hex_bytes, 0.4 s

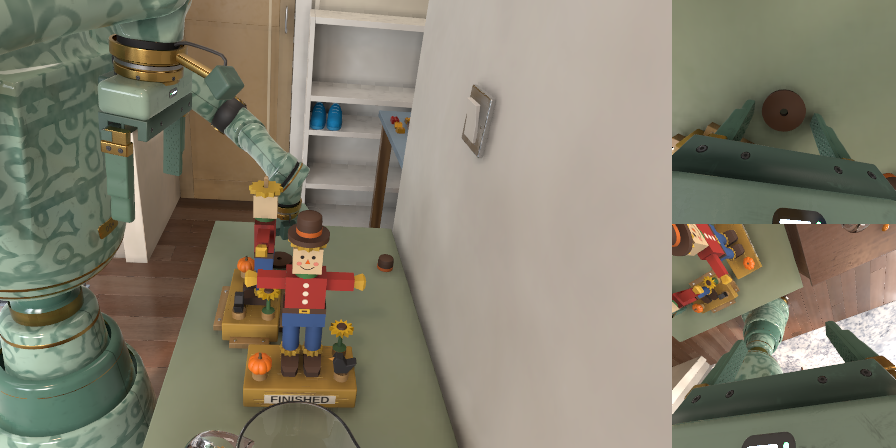R -183 241 500, -9 100 1, -12 0 -99, 110. L -76 616 963, -6 99 12, 91 0 42, 78. Base. Camera 635, 4 48 88, 100 -8 0

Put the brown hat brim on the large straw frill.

8008008008008008000008037FF8437EE7F57FF840800800800
